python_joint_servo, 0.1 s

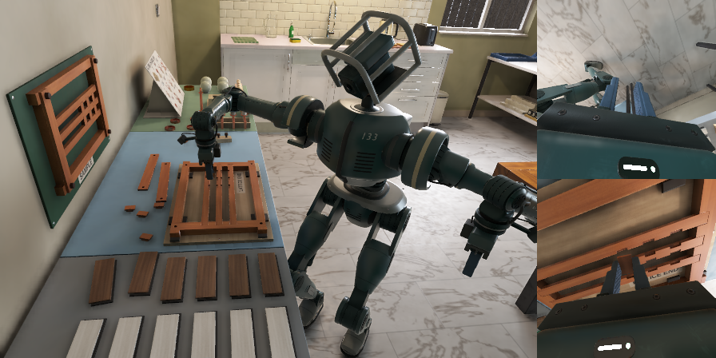R joints 60 92 -56 120 -85 100 78, 309 -418 86, -12 -2 -99, -75 -65 11, 21. L joints -39 74 63 131 95 -115 -64, 260 418 131, 0 0 -100, 100 -5 0, 28. Torso joints 253. Base. Camera 1062 399 712, -69 -51 -50, -62 79 5
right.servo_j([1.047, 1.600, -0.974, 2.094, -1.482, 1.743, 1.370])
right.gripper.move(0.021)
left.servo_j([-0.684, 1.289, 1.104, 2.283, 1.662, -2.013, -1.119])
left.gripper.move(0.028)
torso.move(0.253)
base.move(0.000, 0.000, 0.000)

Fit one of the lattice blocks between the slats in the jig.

right.servo_j([1.024, 1.573, -0.982, 2.192, -1.450, 1.793, 1.444])
right.gripper.move(0.012)
